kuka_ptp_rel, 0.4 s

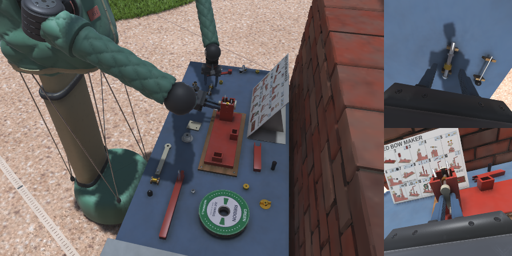R joints 69 10 -129 101 -13 -100 -52, 669 87 104, 98 0 -21, 0 -100 0, 13. L joints 80 56 -125 111 65 -53 -25, 590 343 50, -1 1 -100, -100 0 1, 51. Torso joints 870. Base. Camera 801 -1126 1131, -15 70 -70, 98 22 0

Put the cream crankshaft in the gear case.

R: PTP_REL {A1 -3.11, A2 1.24, A3 2.46, A4 -1.58, A5 -3.14, A6 1.29, A7 -2.22}
R: GRIP(0.1)
L: PTP_REL {A1 -1.91, A2 -1.09, A3 -0.22, A4 -1.95, A5 -1.54, A6 1.81, A7 0.67}
L: GRIP(40.9)
SET_torso({t1 1.1})
